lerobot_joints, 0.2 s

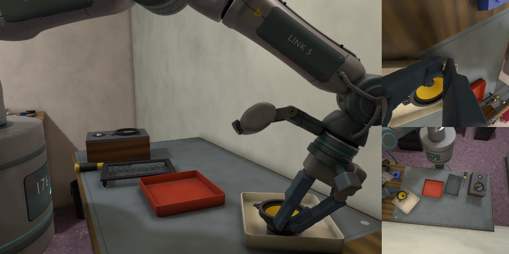R joints 19 73 53 2 80 -87, 614 -193 869, -42 19 -89, -82 35 46, 7. Torso joints 280. Base. Camera 365 -644 1140, 18 96 -19, 98 -19 -2
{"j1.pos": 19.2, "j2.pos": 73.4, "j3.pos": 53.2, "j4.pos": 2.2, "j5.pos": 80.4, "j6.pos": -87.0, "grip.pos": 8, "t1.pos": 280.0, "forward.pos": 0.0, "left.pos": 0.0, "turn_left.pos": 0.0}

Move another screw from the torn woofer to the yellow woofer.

{"j1.pos": 19.2, "j2.pos": 73.6, "j3.pos": 53.3, "j4.pos": 2.2, "j5.pos": 80.3, "j6.pos": -87.0, "grip.pos": 9, "t1.pos": 279.9, "forward.pos": 0.0, "left.pos": 0.2, "turn_left.pos": 0.0}
